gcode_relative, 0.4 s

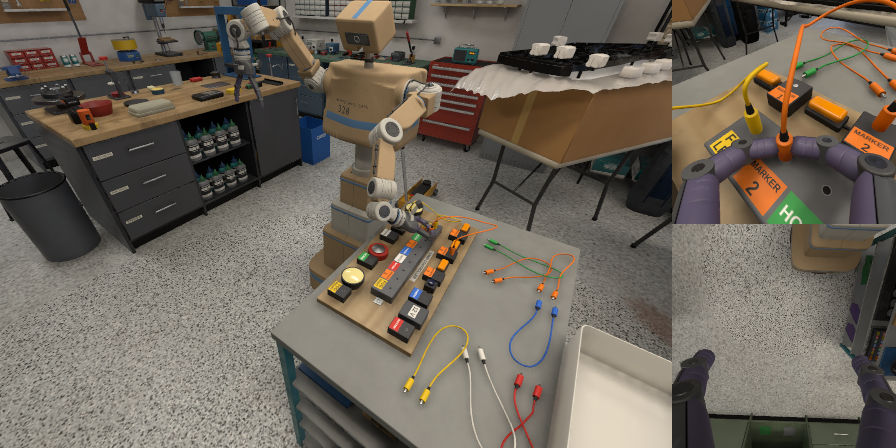R 431 -291 1223, 2 0 -100, 0 100 0, 126, tips 0 -74 146, 0 74 147. L 340 501 891, -64 61 -46, 70 72 -1, 7, tips 0 13 129, 0 -11 130. Base. Camera 1217 723 1551, -64 -48 -60, -60 80 0

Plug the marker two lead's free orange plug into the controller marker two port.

T1 G91 G1 X-0.3 Y-0.1 Z0.2
T2 G91 G1 X0.2 Y-1.2 Z-0.5 A0.0 B0.0 C0.0 S28.6
T2 M100 (thumb) 0.0 16.6 4.1
T2 M100 (index) 0.0 -20.5 5.0
